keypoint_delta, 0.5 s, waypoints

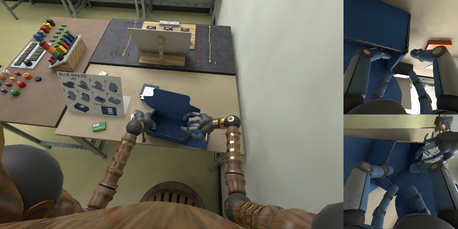R 97 923 450, -82 54 20, -22 -62 76, 65, tips 0 -39 177, 45 0 179, 0 45 179, -30 6 172. L -164 945 516, 7 78 62, -64 52 -57, 76, tips 0 47 179, 44 0 178, 0 -48 179, -47 0 179. Base. Camera 1020, 0 87 50, 100 0 0

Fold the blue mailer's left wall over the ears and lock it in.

R499506502499500488498497503t500494502i500500500m500500500r484494506 L497508501503498502500504495i500503501m500502500r500500500 B500500500
